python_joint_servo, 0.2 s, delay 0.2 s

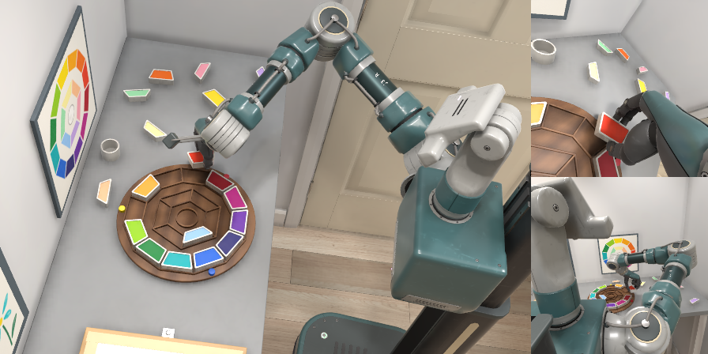R joints 112 36 -111 106 78 -103 131, 534 -161 69, -1 0 -100, 40 -91 0, 30, tips 15 23 124, 24 68 125, 6 68 125, -10 42 56, -22 42 51. Torso joints 573. Base. Camera 359 693 1181, 2 -60 -80, -98 -19 11
arm.servo_j([1.961, 0.620, -1.937, 1.852, 1.366, -1.802, 2.294])
arm.gripper.move(0.030)
arm.move_thumb(0.015, 0.023, 0.124)
arm.move_index(0.024, 0.068, 0.125)
arm.move_middle(0.006, 0.068, 0.125)
arm.move_ring(-0.010, 0.042, 0.056)
arm.move_little(-0.022, 0.042, 0.051)
torso.move(0.573)
base.move(0.000, 0.000, 0.000)

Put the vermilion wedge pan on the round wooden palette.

arm.servo_j([1.988, 0.447, -2.034, 1.666, 1.577, -1.827, 2.551])
arm.gripper.move(0.015)
arm.move_thumb(0.017, 0.041, 0.120)
arm.move_index(0.023, 0.059, 0.123)
arm.move_middle(0.006, 0.059, 0.122)
arm.move_little(-0.021, 0.041, 0.052)
torso.move(0.574)
